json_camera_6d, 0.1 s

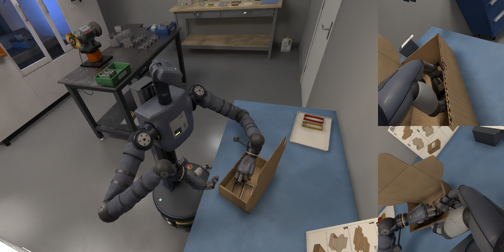R 101 202 864, 73 -23 65, 47 85 -23, 34, tips 15 23 125, 21 71 126, 4 71 125, -12 72 122, -28 73 109. L 270 277 1048, 0 84 55, 57 -45 69, 38, tips 15 -19 122, 24 -72 125, 6 -72 125, -10 -41 63, -22 -40 57. Base. Camera 1783, -12 -73 -67
{"right": {"position": [0.101, 0.202, 0.864], "rotation": [0.496, -0.476, -0.726, 0.473, 0.850, -0.233], "gripper": 0.034, "thumb": [0.015, 0.023, 0.125], "index": [0.021, 0.071, 0.126], "middle": [0.004, 0.071, 0.125], "ring": [-0.012, 0.072, 0.122], "little": [-0.028, 0.073, 0.109]}, "left": {"position": [0.270, 0.277, 1.048], "rotation": [-0.821, -0.310, 0.479, 0.570, -0.449, 0.688], "gripper": 0.038, "thumb": [0.015, -0.019, 0.122], "index": [0.024, -0.072, 0.125], "middle": [0.006, -0.072, 0.125], "ring": [-0.010, -0.041, 0.063], "little": [-0.022, -0.040, 0.057]}, "base": [0.000, 0.000, 0.000]}

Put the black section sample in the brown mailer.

{"right": {"position": [0.102, 0.202, 0.864], "rotation": [0.497, -0.475, -0.726, 0.472, 0.850, -0.233], "gripper": 0.033, "thumb": [0.015, 0.022, 0.125], "index": [0.021, 0.072, 0.126], "middle": [0.004, 0.071, 0.125], "ring": [-0.012, 0.072, 0.122], "little": [-0.028, 0.073, 0.109]}, "left": {"position": [0.271, 0.279, 1.051], "rotation": [-0.821, -0.311, 0.478, 0.571, -0.450, 0.687], "gripper": 0.051, "thumb": [0.014, -0.007, 0.123], "index": [0.024, -0.072, 0.125], "middle": [0.006, -0.073, 0.125], "ring": [-0.010, -0.041, 0.065], "little": [-0.022, -0.040, 0.058]}, "base": [0.000, 0.000, 0.000]}
